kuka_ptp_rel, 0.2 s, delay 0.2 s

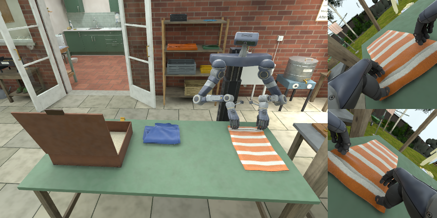R joints 62 33 -97 117 9 -73 44, 448 -96 840, 10 10 -99, 99 11 12, 38, tips 15 21 125, 21 73 125, 4 74 126, -13 74 122, -28 76 109. L joints 59 37 -98 116 11 -72 48, 449 92 840, 10 -10 -99, -99 13 -11, 39, tips 15 -20 124, 21 -74 125, 4 -73 125, -12 -74 121, -28 -76 110. Torso joints 549. Base. Camera 1671 -611 1744, -85 -5 -52, -5 100 -2

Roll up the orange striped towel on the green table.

R: PTP_REL {A1 0.83, A2 0.24, A3 -1.27, A4 0.82, A5 0.53, A6 -1.01, A7 0.54}
R: GRIP(44.6)
R: SET_thumb({thumb_x -0.1, thumb_y -1.8, thumb_z 0.0})
R: SET_index({index_x 0.0, index_y 1.6, index_z 0.0})
R: SET_middle({middle_x 0.0, middle_y 1.4, middle_z 0.0})
R: SET_ring({ring_x 0.0, ring_y 0.9, ring_z 0.0})
R: SET_little({little_x -0.1, little_y 2.0, little_z 0.0})
L: PTP_REL {A1 1.46, A2 -0.35, A3 -1.25, A4 1.04, A5 0.62, A6 -0.78, A7 0.03}
L: GRIP(44.3)
L: SET_thumb({thumb_x -0.1, thumb_y 1.6, thumb_z 0.0})
L: SET_index({index_x 0.0, index_y -1.9, index_z 0.0})
L: SET_middle({middle_x 0.0, middle_y -1.5, middle_z 0.0})
L: SET_ring({ring_x 0.0, ring_y -1.7, ring_z 0.0})
L: SET_little({little_x 0.0, little_y -1.0, little_z 0.0})
